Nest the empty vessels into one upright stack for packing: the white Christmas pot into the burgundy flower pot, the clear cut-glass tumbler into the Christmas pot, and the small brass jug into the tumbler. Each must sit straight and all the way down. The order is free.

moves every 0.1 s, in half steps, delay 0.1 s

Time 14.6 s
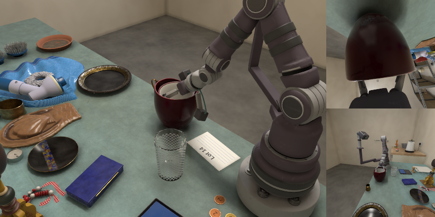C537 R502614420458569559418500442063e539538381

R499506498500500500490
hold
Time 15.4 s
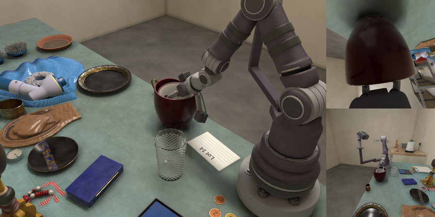C537 R501615420458569559419500442044e539539382

hold
R500474500
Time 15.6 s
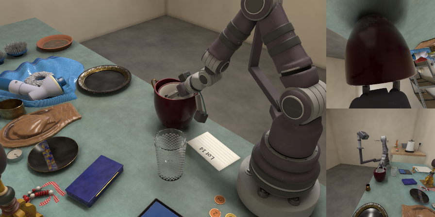C537 R501615420458569559419500442045e539539382

R500448500
R500418500
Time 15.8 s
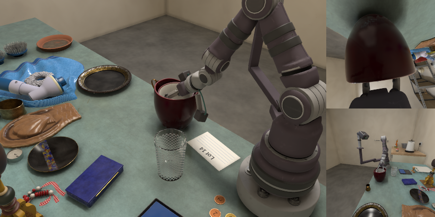C537 R501613420458569558419500442045e539539381

R499404503499498498517
R498418519499490498500
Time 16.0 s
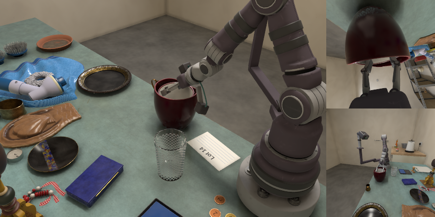C537 R501604420458570558419500442045e544533375

R497444544500482500500e522488487
R495478580498472501500e502514530
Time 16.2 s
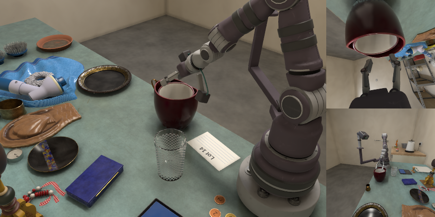C537 R501600421457570557420500440048e545532373

R495502610498464501500e486538565
R494528631500458500500e476568595
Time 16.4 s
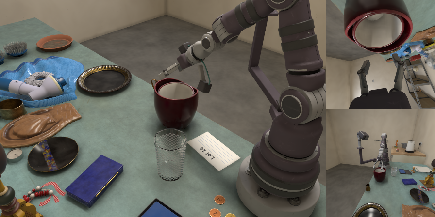C537 R500598430452571552426499433062e545533377

R493548633502456499500e474598609
R485564613504456498500e476616604
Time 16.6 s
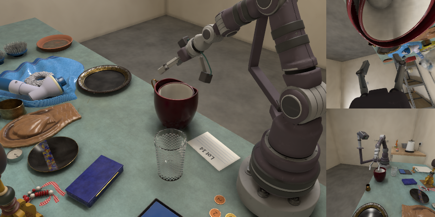C537 R500600438447571547432498426062e544536381

R474574587504460498500e485630590
R464576563502466499500e494634572
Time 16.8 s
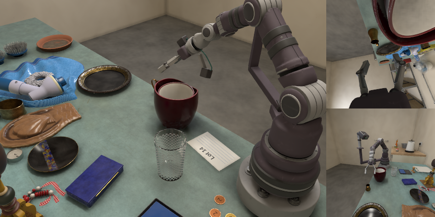C537 R498606449441570540444500417062e542549393

R461570544500472500500e500634554
R467554528500480500500e504618536
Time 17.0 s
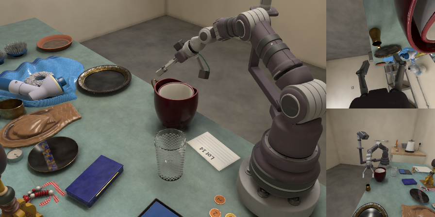C537 R495612453438571534451500413062e541560398

R478534513
R487518506
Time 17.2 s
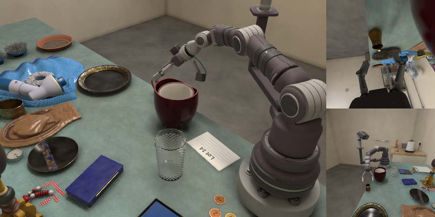C537 R493615454437571532455500411062e542565399

hold
hold
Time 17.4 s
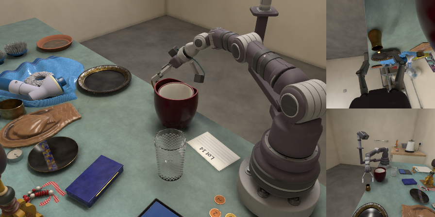C537 R492616454437571531456500410062e542570400

hold
hold
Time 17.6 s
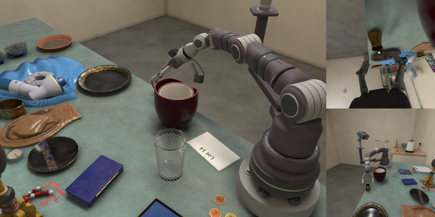C537 R492616454437571531456500410062e542570400

R503524501
R504546500
R504558500
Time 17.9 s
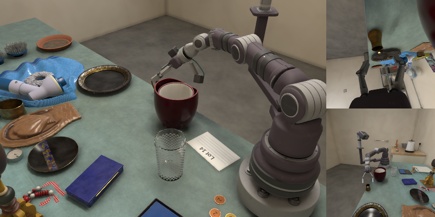C537 R492617455437571531456500410062e542571400

R504552500
R503536501
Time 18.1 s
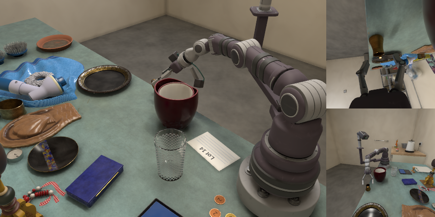C537 R492622455436571531456500410062e542574401

R500520500
hold
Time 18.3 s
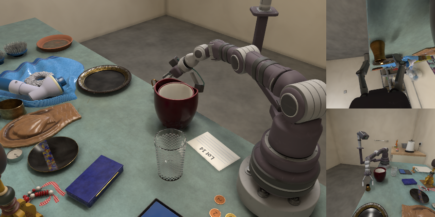C537 R493625455436571531456500410062e542578401

hold
hold
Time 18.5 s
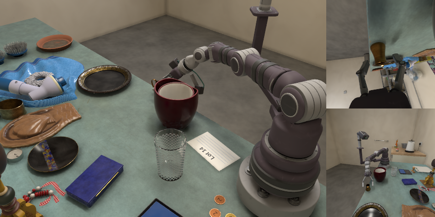C537 R492626455436571531456500410062e542579401

R500500500500500500460
R500500500500500500460
R500502500500500500460
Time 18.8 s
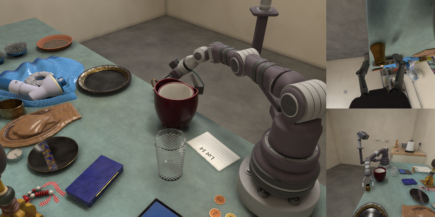C537 R492626455437571531456500410062e542579401

R500502500500500500460
hold
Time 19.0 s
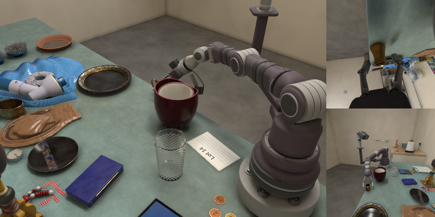C537 R492626455437571531456500410053e542579401

hold
hold
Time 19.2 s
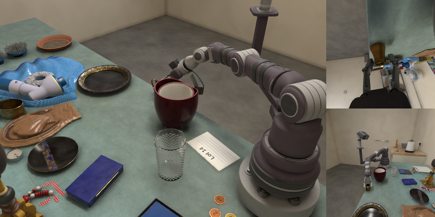C537 R492626455437571531456500410036e542579401

hold
hold
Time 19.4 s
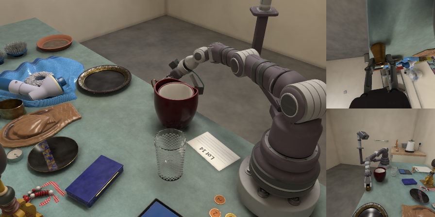C537 R492626455436571531456500410030e542579401

hold
hold
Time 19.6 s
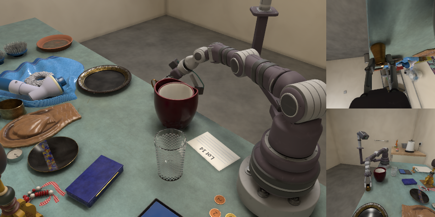C537 R492626455436571531456500410029e542579401

hold
R502476499500498500500
R504448494500496500500
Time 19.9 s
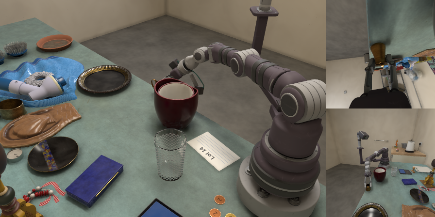C537 R492626455436571531456500410029e542579401

R507414483500494500500
R507392470500494500500
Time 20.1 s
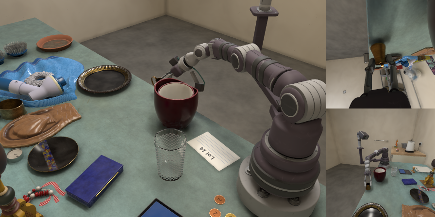C537 R493622454436571531457500410029e542576401

R496388448500494500500
R480396428500492500500
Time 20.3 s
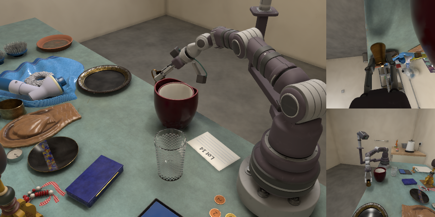C537 R493611451436571529459500409029e541561398

R461420408500492500500
R448446392498492501500
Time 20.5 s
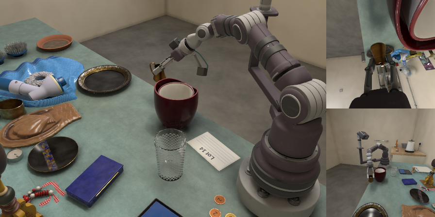C537 R492605446435571529460501408029e540556396

R441472382498492501500
R440492376498490501500
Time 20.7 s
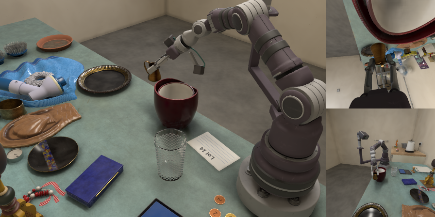C537 R487601438435571527462500408029e537548390

R446510373500490500500
R452526372500490500500
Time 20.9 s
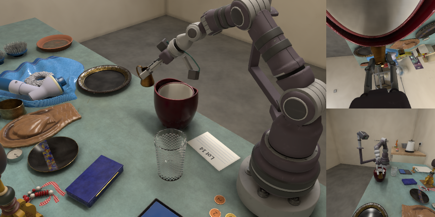C537 R482601425434570525465500406029e534542381

R464542375500492500500
R475558378499492498500
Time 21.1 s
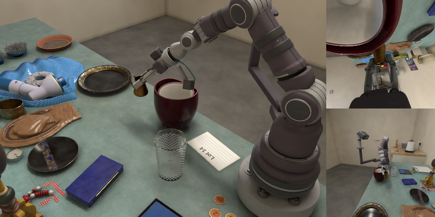C537 R479602418433570524466500406029e533541379

R491576393499492498500
R504592409499492498500
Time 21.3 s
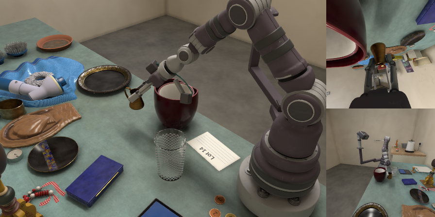C537 R477607408433570523468500405029e531539375

R513596436500492500500
R515588459500494500500
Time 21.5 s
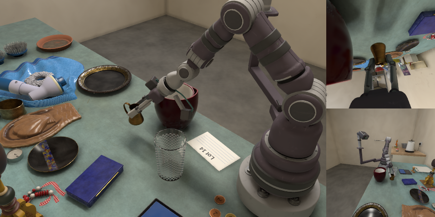C537 R477615401432571521470500405029e529541373

R512568479
R506548490
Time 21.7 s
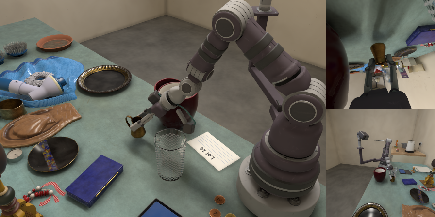C537 R479623398432570520472500404029e524546375

R503528496500498500500
R501514497500498500521
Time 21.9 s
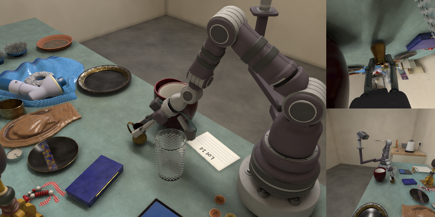C537 R479626397432571520472500404029e523549376

R500506500
hold
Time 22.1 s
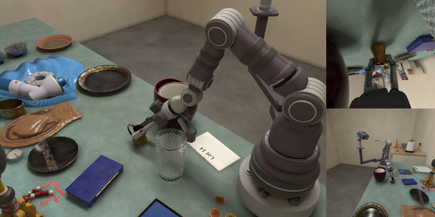C537 R479626397432570519473500404030e523549376

hold
hold
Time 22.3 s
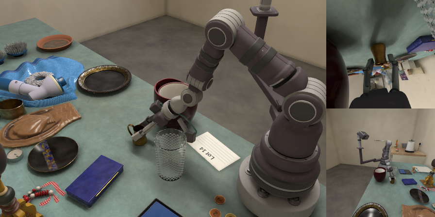C537 R479627397432570519473500404042e523549376

hold
hold
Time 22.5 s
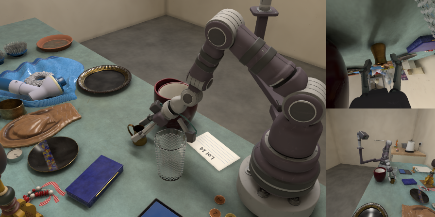C537 R479627397432570519473500404050e523549376

hold
R500476500
R500454500499502498500
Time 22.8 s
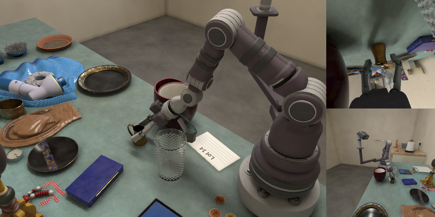C537 R479626397432571519473500404050e523549376

R501444502496508487500
R499450507490514476465
